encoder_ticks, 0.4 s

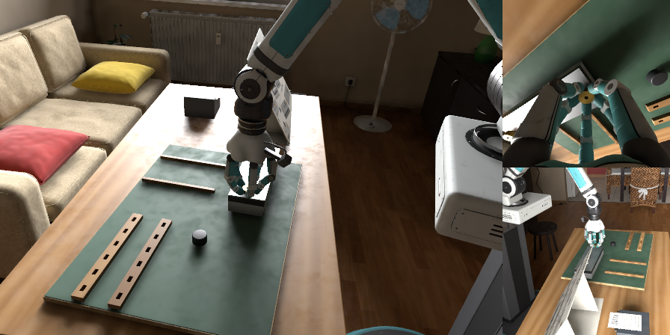R joints -8 34 114 0 31 -5, 534 64 79, 0 0 -100, 97 23 0, 21, tips 0 -19 147, 17 -5 146, 10 15 147, -10 15 147, -17 -5 147. Torso joints 738. Base. Camera 272 752 591, 30 -80 -53, -92 -38 5
1961,2437,3347,2043,2404,1991,21,0,-19,147,17,-5,146,10,15,147,-10,15,147,-17,-5,147,738,0,0,2048

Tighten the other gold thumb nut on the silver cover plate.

1962,2437,3350,2046,2401,2552,6,0,-8,141,6,-1,140,2,3,140,-5,1,140,-3,-3,140,738,0,0,2048
